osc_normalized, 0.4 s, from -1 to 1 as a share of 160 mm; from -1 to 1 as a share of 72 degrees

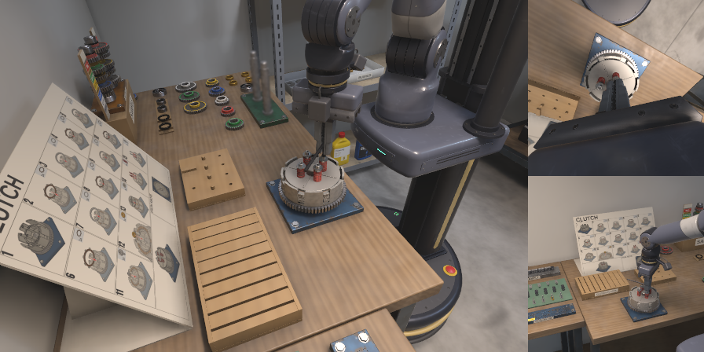R 394 185 1006, 0 0 -100, -67 74 0, 4. Base. Camera 635 631 1344, -20 -75 -63, -95 31 -8

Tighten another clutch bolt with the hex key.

[-0.003, 0.002, 0.118, 0.002, -0.004, 0.633, 0.99, 0.000, 0.000, 0.000]
